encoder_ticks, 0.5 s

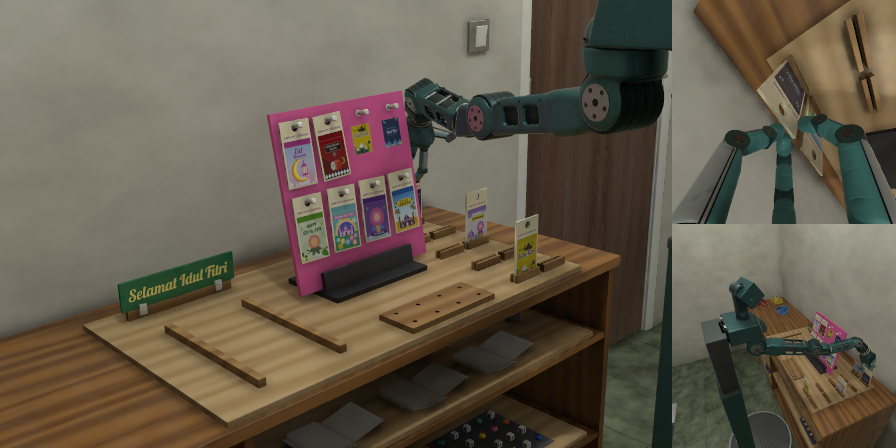R joints 18 71 28 -25 -56 -120, 756 -237 150, 34 6 -94, -41 91 -9, 13, tips 0 -9 153, 24 14 152, -8 4 153. Torso joints 597. Base. Camera -566 1298 676, 68 -67 -30, -71 -70 -4
2254,2858,2364,1766,1406,679,13,0,-9,153,24,14,152,-8,4,153,597,0,0,2048

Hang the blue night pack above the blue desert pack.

2256,2835,2385,1767,1408,679,13,0,-8,153,24,13,152,-6,4,153,597,0,0,2048
